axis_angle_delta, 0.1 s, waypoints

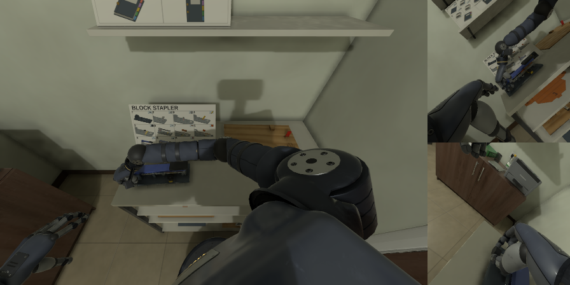R 558 52 859, 0 0 -100, 58 81 0, 6, tips 16 32 124, 16 61 125, 7 45 62, -10 43 56, -22 42 50. L 424 225 957, 27 -32 -91, -58 69 -42, 96, tips 15 12 123, 21 -106 124, 4 -106 125, -13 -107 122, -28 -104 102. Base. Head -41 49. Camera 109 -50 1468, 49 -42 -76, -65 -76 0

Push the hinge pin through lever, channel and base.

right position: 0.4 -0.3 0.0; rotation: -0.26 -0.95 0.17 0.1; gripper: 0.0; thumb: 0.3 2.7 -1.1; index: 0.4 -2.5 -1.1; middle: 0.0 0.0 0.1; ring: 0.0 -0.1 0.0; little: 0.1 -0.1 0.1
left position: 0.0 0.0 0.0
base: 0.0 0.0 0.1
head: 0.7 -0.1
